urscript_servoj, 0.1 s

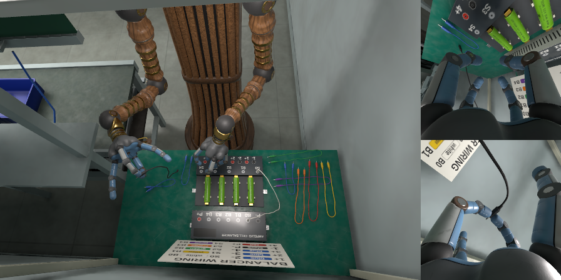R joints 30 3 -15 128 61 -60 -36, 702 -178 589, 81 58 -1, 6 -7 100, 5, tips 0 -12 161, 116 0 177, 1 12 161, -118 0 177. L joints -59 -11 34 121 14 -82 -60, 534 14 223, 36 -35 -86, 6 93 -35, 60, tips 0 40 179, 40 0 179, 0 -40 179, -40 0 179. Torso joints 623. Base. Camera 927 174 1466, -39 -11 -92, -5 99 -10
servoj([0.5159, 0.0458, -0.2700, 2.2365, 1.0670, -1.0545, -0.6330]) # right
rq_move(249) # right
set_thumb([0.000, -0.012, 0.161]) # right
set_index([0.116, 0.000, 0.177]) # right
set_middle([0.001, 0.012, 0.161]) # right
set_ring([-0.118, 0.000, 0.177]) # right
servoj([-1.0265, -0.1890, 0.5874, 2.1084, 0.2495, -1.4379, -1.0550]) # left
rq_move(177) # left
set_thumb([0.000, 0.040, 0.179]) # left
set_index([0.040, 0.000, 0.179]) # left
set_middle([0.000, -0.040, 0.179]) # left
set_ring([-0.040, 0.000, 0.179]) # left
set_torso([0.623])
set_base([0.000, 0.000, 0.0000])

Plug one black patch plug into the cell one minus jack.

servoj([0.5157, 0.0439, -0.2699, 2.2353, 1.0709, -1.0491, -0.6400]) # right
rq_move(255) # right
set_thumb([0.000, -0.001, 0.153]) # right
set_index([0.116, 0.000, 0.176]) # right
set_middle([0.000, -0.004, 0.148]) # right
set_ring([-0.117, 0.000, 0.177]) # right
rq_move(176) # left
set_thumb([0.000, 0.039, 0.179]) # left
set_base([0.000, 0.000, 0.0002])
